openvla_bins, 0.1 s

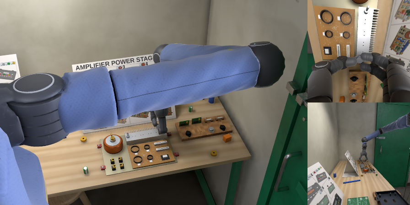R 22 101 1576, -1 71 70, -22 -69 69, 7, tips 0 -16 158, 15 14 160, -15 14 160. Base. Camera 1180, -1 -76 -65

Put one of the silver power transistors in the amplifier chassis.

108 130 127 128 128 128 0 128 128 128 128 128 128 128 128 128 128 128 128
